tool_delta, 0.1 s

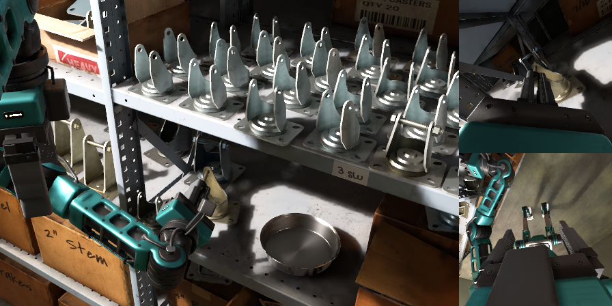R -215 336 463, 0 100 0, 23 0 -97, 94. L -57 602 789, 21 -1 98, 68 72 -14, 12. Camera 684, 0 55 84, 100 -1 0

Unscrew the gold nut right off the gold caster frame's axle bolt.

R500500500 L499501500499499439496
